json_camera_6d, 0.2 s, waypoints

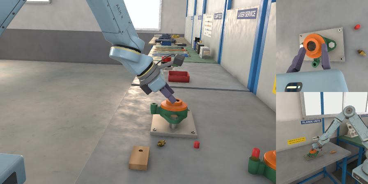R 99 18 718, 67 68 30, -2 42 -91, 46. Camera 313, 2 -96 -28
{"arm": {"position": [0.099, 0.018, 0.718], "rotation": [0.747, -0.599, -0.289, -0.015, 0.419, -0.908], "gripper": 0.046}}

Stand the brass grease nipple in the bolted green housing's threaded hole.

{"arm": {"position": [0.087, 0.024, 0.701], "rotation": [0.733, -0.365, -0.574, -0.278, 0.609, -0.743], "gripper": 0.029}}
